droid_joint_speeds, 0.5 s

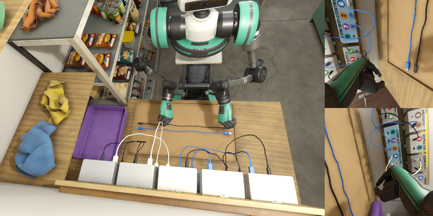R joints 4 32 -27 134 -21 -71 7, 465 -198 129, 48 -51 -72, 86 42 27, 0, tips 16 38 122, 17 55 123, 7 44 73, -10 40 65, -22 39 59. L joints 25 24 -38 127 -14 -102 -9, 460 177 154, 24 70 -68, -90 42 11, 5, tips 16 -33 124, 16 -61 125, 6 -44 74, -10 -40 66, -21 -40 59. Torso joints 296. Base. Camera 770 -41 1034, -40 -16 -90, -9 99 -14

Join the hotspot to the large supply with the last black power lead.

[-0.13, 0.04, 0.25, -0.22, -0.03, -0.32, 0.11, 0.92, -0.004, -0.038, 0.014, -0.007, 0.038, 0.014, 0.000, 0.000, 0.009, 0.000, 0.000, 0.006, 0.000, 0.000, 0.004, -0.19, -0.17, -0.18, -0.33, -0.53, 0.01, 0.62, 0.92, 0.000, 0.000, 0.000, 0.002, 0.000, 0.000, 0.000, 0.000, 0.000, 0.000, 0.000, 0.000, 0.000, 0.000, 0.000, 0.002, 0.000, 0.000, 0.000]
